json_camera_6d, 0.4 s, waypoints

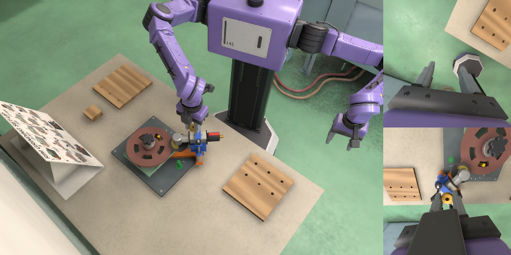R 6 -2 1105, 4 55 83, -85 -41 32, 27. L 507 52 1086, 4 57 82, -91 -33 27, 59. Base. Camera 1965, -4 -57 -82
{"right": {"position": [0.006, -0.002, 1.105], "rotation": [-0.520, 0.722, -0.456, -0.853, -0.414, 0.317], "gripper": 0.027}, "left": {"position": [0.507, 0.052, 1.086], "rotation": [-0.422, 0.757, -0.498, -0.906, -0.327, 0.270], "gripper": 0.059}, "base": [0.000, 0.000, 0.000]}

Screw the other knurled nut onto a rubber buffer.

{"right": {"position": [0.022, 0.016, 1.092], "rotation": [-0.449, 0.749, -0.487, -0.892, -0.348, 0.288], "gripper": 0.000}, "left": {"position": [0.506, 0.051, 1.086], "rotation": [-0.422, 0.757, -0.498, -0.906, -0.327, 0.270], "gripper": 0.059}, "base": [0.000, 0.000, 0.000]}
